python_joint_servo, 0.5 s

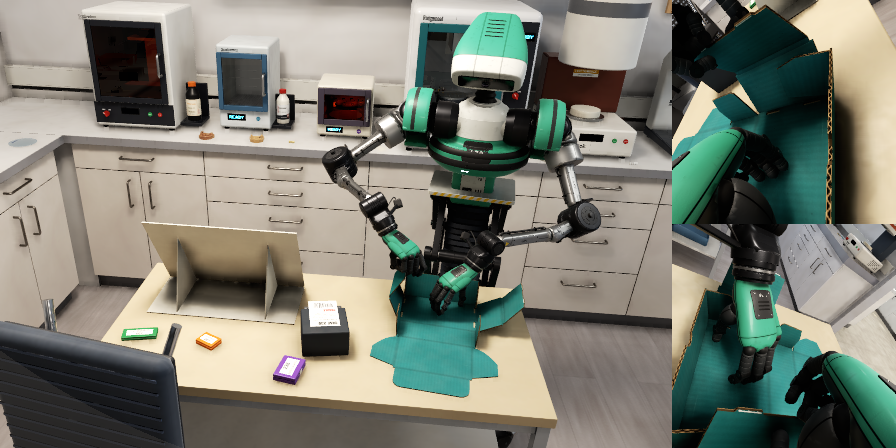R joints 47 48 -52 95 86 -60 -38, 488 -139 957, 2 6 -100, 37 93 6, 16, tips 17 26 106, 17 69 108, 6 44 75, -10 40 66, -22 39 60. L joints 37 26 -59 93 44 -55 -3, 449 -19 857, 1 0 -100, -57 82 0, 65, tips 14 -4 124, 20 -84 125, 4 -83 124, -13 -88 121, -27 -89 109. Torso joints 353. Base. Camera 1912 16 1818, -87 -22 -45, -26 96 3
right.servo_j([0.817, 0.842, -0.907, 1.653, 1.499, -1.049, -0.665])
right.gripper.move(0.016)
right.move_thumb(0.017, 0.026, 0.106)
right.move_index(0.017, 0.069, 0.108)
right.move_middle(0.006, 0.044, 0.075)
right.move_ring(-0.010, 0.040, 0.066)
right.move_little(-0.022, 0.039, 0.060)
left.servo_j([0.647, 0.449, -1.032, 1.629, 0.771, -0.961, -0.053])
left.gripper.move(0.065)
left.move_thumb(0.014, -0.004, 0.124)
left.move_index(0.020, -0.084, 0.125)
left.move_middle(0.004, -0.083, 0.124)
left.move_ring(-0.013, -0.088, 0.121)
left.move_little(-0.027, -0.089, 0.109)
torso.move(0.353)
base.move(0.000, 0.000, 0.000)

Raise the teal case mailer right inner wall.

right.servo_j([0.875, 0.810, -0.893, 1.646, 1.487, -1.093, -0.648])
right.gripper.move(0.012)
right.move_thumb(0.019, 0.029, 0.105)
right.move_index(0.017, 0.068, 0.108)
right.move_middle(0.007, 0.043, 0.074)
right.move_little(-0.021, 0.039, 0.059)
left.servo_j([0.636, 0.438, -1.048, 1.588, 0.774, -0.942, -0.074])
left.move_thumb(0.015, -0.008, 0.125)
left.move_index(0.021, -0.086, 0.125)
left.move_middle(0.004, -0.087, 0.126)
